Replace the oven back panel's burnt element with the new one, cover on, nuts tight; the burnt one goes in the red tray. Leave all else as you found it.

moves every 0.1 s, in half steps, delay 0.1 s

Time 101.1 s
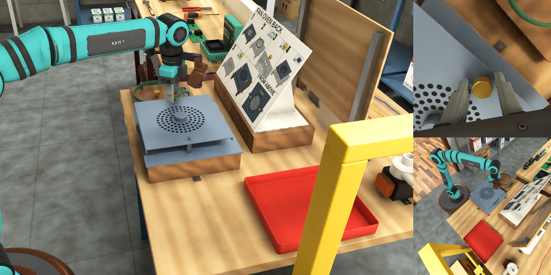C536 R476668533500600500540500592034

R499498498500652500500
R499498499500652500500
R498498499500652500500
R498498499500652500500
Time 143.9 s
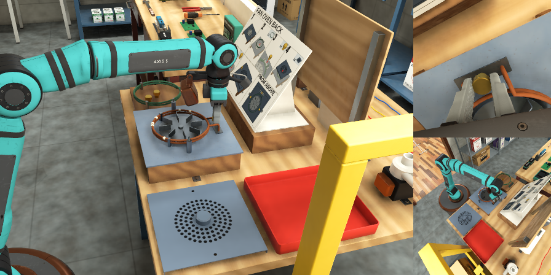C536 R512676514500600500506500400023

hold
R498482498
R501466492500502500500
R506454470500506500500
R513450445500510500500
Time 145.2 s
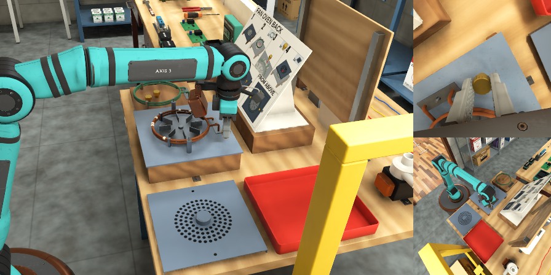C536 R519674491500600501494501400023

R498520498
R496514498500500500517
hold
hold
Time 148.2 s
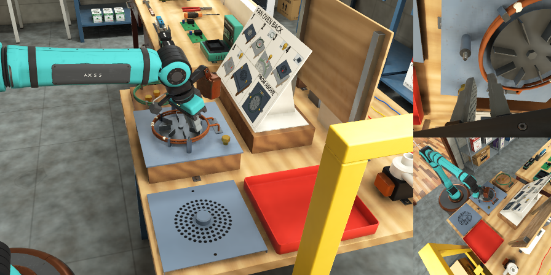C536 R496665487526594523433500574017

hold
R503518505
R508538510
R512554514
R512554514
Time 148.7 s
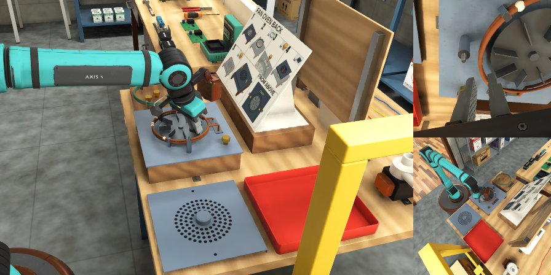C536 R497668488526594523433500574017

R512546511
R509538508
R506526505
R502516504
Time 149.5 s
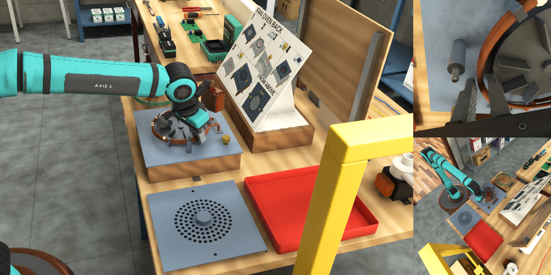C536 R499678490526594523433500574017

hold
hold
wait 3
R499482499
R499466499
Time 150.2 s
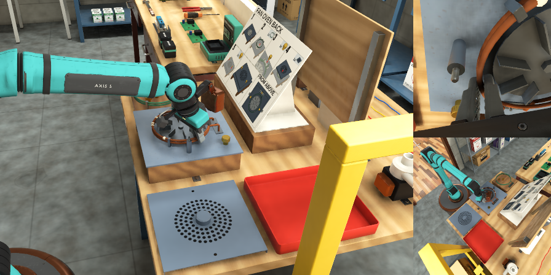C536 R499678490525594523433500574008

R500450497
R504440493
R519428479501500499500
R538414461
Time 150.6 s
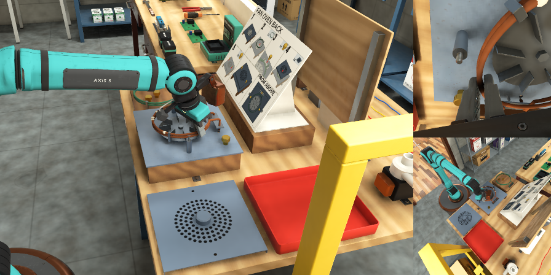C536 R500672490526594522433501574008

R560418433503500497500
R580432408
R595458386501500496500
R603478378501500496500
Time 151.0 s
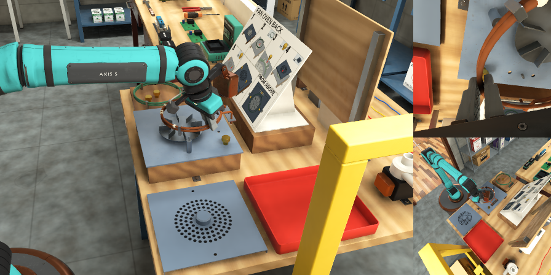C536 R510660479527594523433501574008

R609490377501500496500
R614494382501502496500
R620496387501502496500
R624496394501500496500
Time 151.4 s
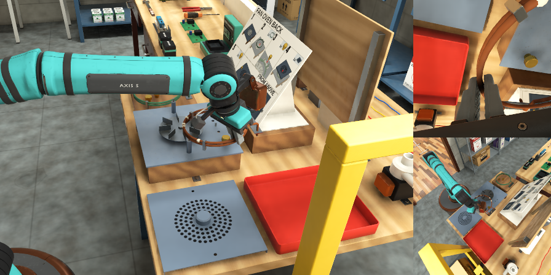C536 R528658460528593524433502574008

R629496399501500496500
R635496404501500496500
R639498410503500494500
R641500417
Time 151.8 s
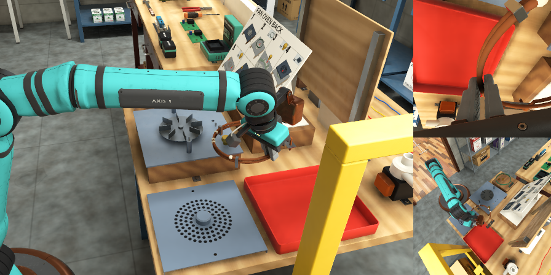C536 R548658444530592524433503574008

R641510423503500494500
R637528427
R622558435501502496500
R599584445501502496500
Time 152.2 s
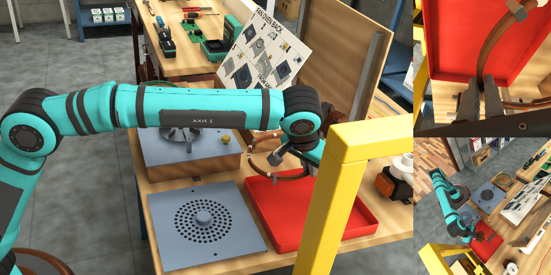C536 R571661432532591525433503574008

R569590460
R541580472501500496500
R519550485
hold
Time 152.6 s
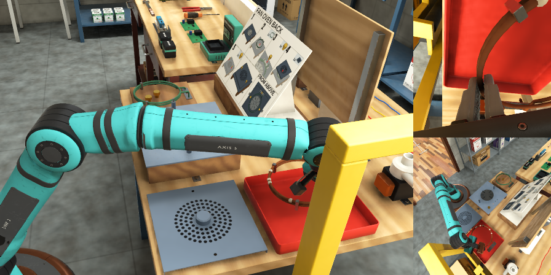C536 R583675425534591525433505574008

hold
R497498500
hold
R497496500501500501500
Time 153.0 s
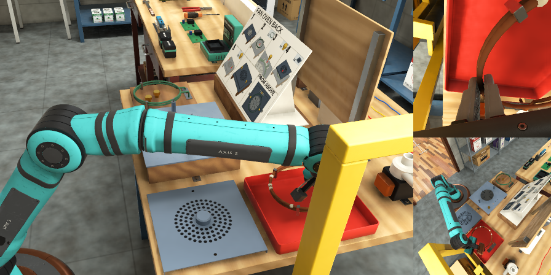C536 R584677425535590525433505574008

hold
hold
R497494500503500500500
hold
hold
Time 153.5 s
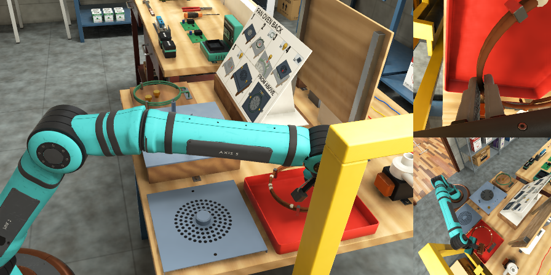C536 R584677425534590525433505574008

hold
R496524502501498501500
R497550500
R497570500
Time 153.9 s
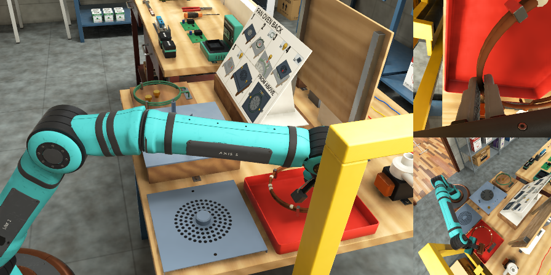C536 R584679425534590526433504574008

R497570500
R496554502
R496538502
R497522500
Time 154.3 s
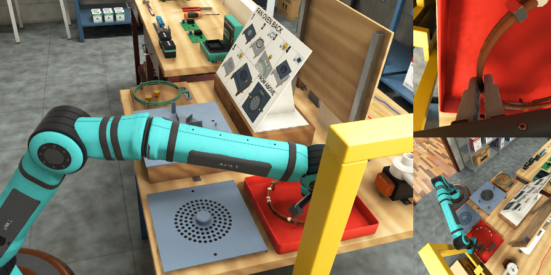C536 R584690425534590526432504574008

R497512500500500500515
R497506500500500500512
R497502500
hold
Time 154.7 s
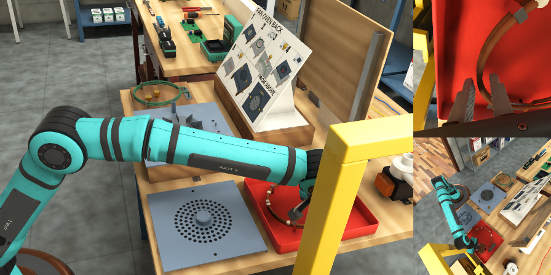C536 R584693425534590526432504574020

hold
hold
R487466493
R477434487
R470392491
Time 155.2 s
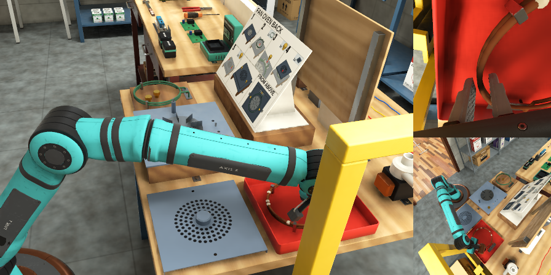C536 R583692425534590526432504574020

R466364504497500500500
R464354527494500500500
R454354547493500502500
R435376574493502502500
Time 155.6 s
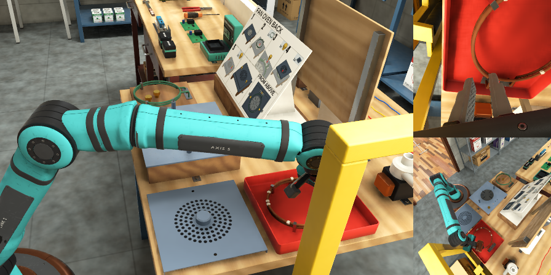C536 R578672426534591525432505574020

R418404595493502502500
R404440613493502502500
R397466625494502500500
R393484630494502500500
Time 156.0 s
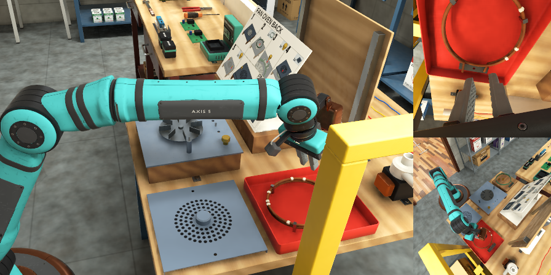C536 R568658438533592521433507574020

R391490630494502500500
R390492629493500502500
R390492630493500502500
R390494630493500502500
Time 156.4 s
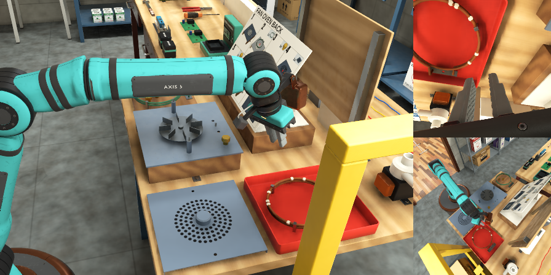C536 R549656461533593517434510574020

R390494633494502500503
R389496631494502500500
R390496630496502502500
R391496630497500503500
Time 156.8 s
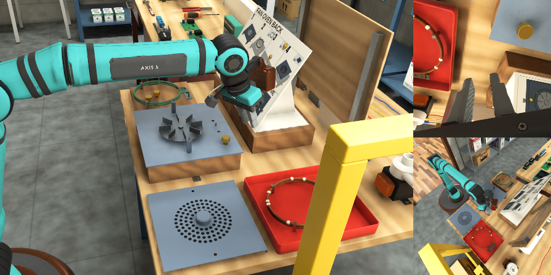C536 R533656482533593513435513575023

R390496632502500504500
R390498632505498504500
R389498634507498504500
R390500635507498504500
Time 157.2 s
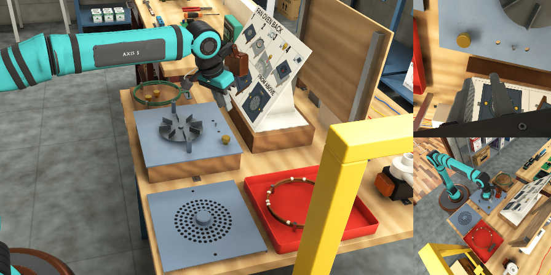C536 R516656503532594513434512575023

R389500635507500504500
R391500636506500505500
R391502633506500505500
R391502633506498505500
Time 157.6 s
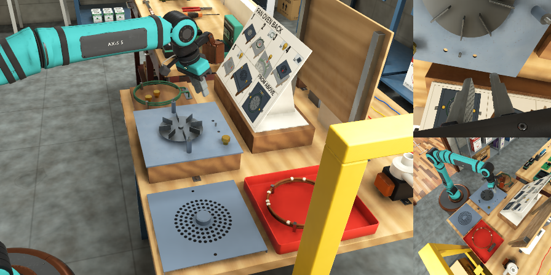C536 R499656524530594516434508575023

R391506633507498504500
R393518630507498504500
R400540625507498504500
R411572609507500504500
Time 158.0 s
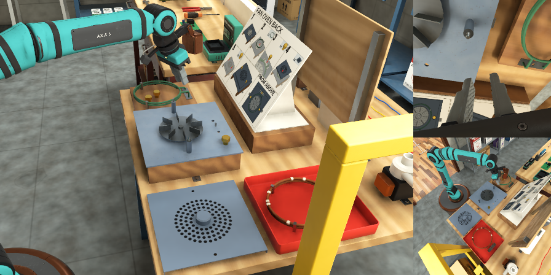C536 R482658545528594519434505575023

R427598588507500504500
R448602561
R468590539
R483558519503498503500
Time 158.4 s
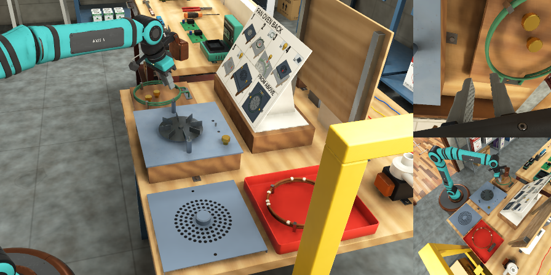C536 R471672559527594522433502575023

R493530507
hold
hold
hold
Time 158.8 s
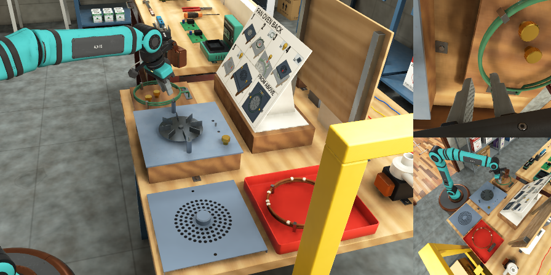C536 R470678560525594523433500574023

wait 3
R500498497
hold
hold
R506516503
R512536508
R516552512
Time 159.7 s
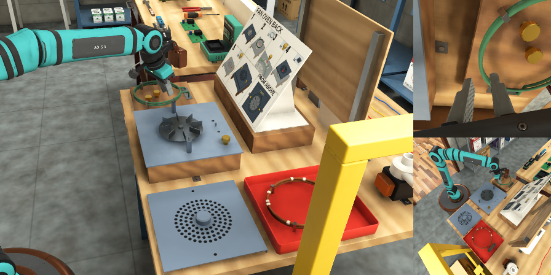C536 R470679560525594523433500574023

R516554512
R512544508
R510536507
R506526505
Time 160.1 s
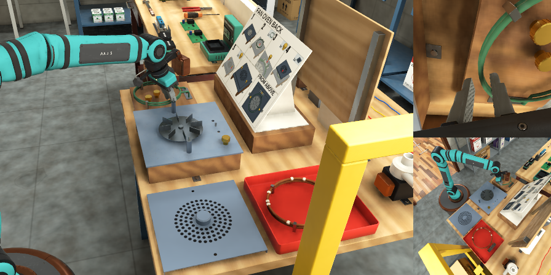C536 R473688563525594523433500574023

R504516504
hold
hold
hold
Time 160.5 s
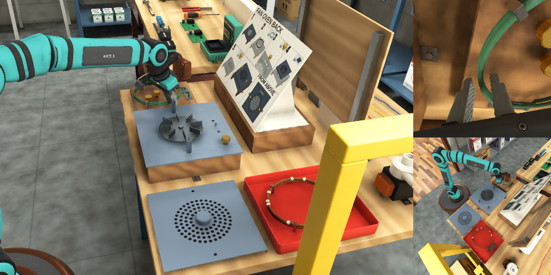C536 R473691563525594523433500574023

R499498499500500500477
hold
hold
hold
hold
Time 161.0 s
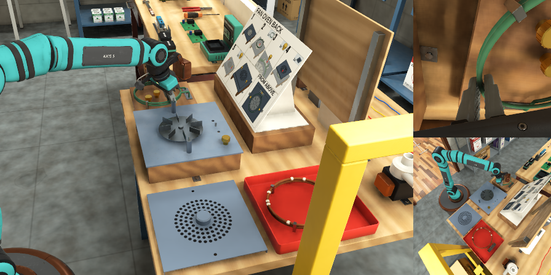C536 R473691563525594523433500574008

hold
R499484499
R500468497
R500454497
R500444494
R502426489
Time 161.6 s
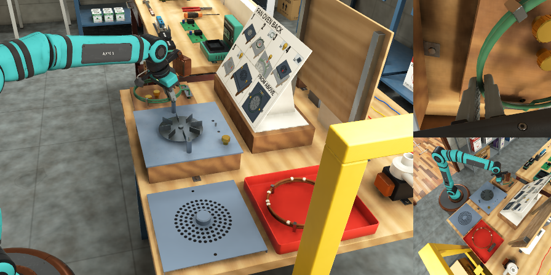C536 R474687563525594522433501574008

R503406481
R507378474
R511364464
R520372440
